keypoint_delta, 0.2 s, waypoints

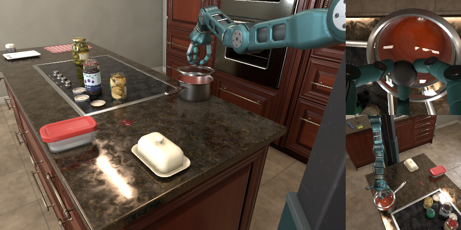R 118 299 1154, -8 97 22, 12 23 -97, 32, tips 0 -24 152, 21 12 152, -22 13 152. Camera 478, 1 46 89, 100 -2 0

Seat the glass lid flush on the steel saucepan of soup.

R498510498502503488498497515t500525487i469482479m530483481
